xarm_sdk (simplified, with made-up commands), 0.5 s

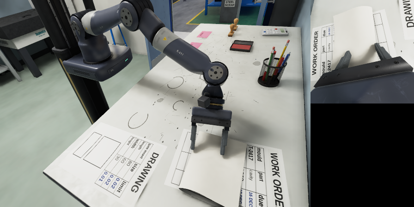R 744 -253 19, 15 -65 -74, -97 -24 2, 75. Camera 815 -578 480, -45 62 -64, 86 50 -12
arm.set_servo_cartesian([744.2, -252.9, 18.7, 178.8, -42.1, -75.1])
arm.set_gripper_position(582)

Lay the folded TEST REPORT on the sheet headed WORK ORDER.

arm.set_servo_cartesian([743.4, -252.3, 10.6, 178.8, -42.1, -75.1])
